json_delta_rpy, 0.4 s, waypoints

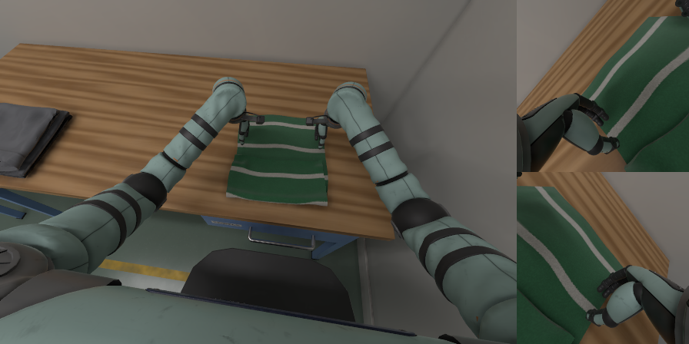R 551 -119 844, -29 -2 -96, 95 7 -29, 32, tips 13 17 105, 18 62 105, 3 62 105. L 534 125 845, -29 -1 -96, -96 -1 29, 31, tips 12 -18 105, 18 -61 106, 3 -61 105. Base. Head 8 55. Camera 112 10 1383, 49 8 -87, 14 -99 -1

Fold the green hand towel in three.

{"right": {"position": {"x": 7.8, "y": 1.0, "z": 8.1}, "rotation": {"roll": 0.4, "pitch": -2.9, "yaw": 0.0}, "grip": 0.45, "thumb": {"thumb_x": 0.1, "thumb_y": -2.3, "thumb_z": 0.0}, "index": {"index_x": 0.0, "index_y": 2.2, "index_z": 0.0}, "middle": {"middle_x": 0.0, "middle_y": 2.2, "middle_z": 0.0}}, "left": {"position": {"x": 8.9, "y": 0.0, "z": 8.1}, "rotation": {"roll": -0.1, "pitch": -3.0, "yaw": 0.0}, "grip": 0.45, "thumb": {"thumb_x": 0.1, "thumb_y": 2.7, "thumb_z": 0.0}, "index": {"index_x": 0.0, "index_y": -2.6, "index_z": 0.0}, "middle": {"middle_x": 0.0, "middle_y": -2.7, "middle_z": 0.0}}}
